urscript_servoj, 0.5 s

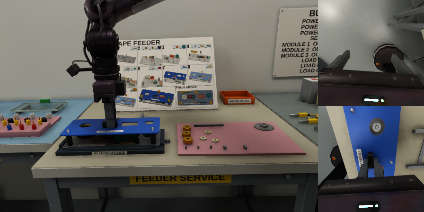R joints 61 21 -90 71 -70 -22 97, 481 -85 70, 0 0 -100, 64 -77 0, 13. L joints 74 59 -94 85 -72 -7 115, 486 356 158, 0 0 -100, 0 -100 0, 110. Torso joints 944. Base. Camera -14 278 307, 63 -71 -31, -76 -65 -4
servoj([1.0701, 0.3582, -1.5739, 1.2332, -1.2262, -0.3784, 1.6847]) # right
rq_move(225) # right
servoj([1.2848, 1.0214, -1.6319, 1.4785, -1.2499, -0.1193, 2.0130]) # left
rq_move(0) # left
set_torso([0.944])
set_base([0.000, 0.000, 0.0000])

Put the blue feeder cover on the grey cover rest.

servoj([1.1281, 0.4191, -1.5316, 1.2556, -1.2946, -0.3365, 1.6573]) # right
rq_move(254) # right
servoj([1.2850, 1.0204, -1.6319, 1.4783, -1.2505, -0.1198, 2.0141]) # left
set_base([0.000, 0.000, -0.0001])
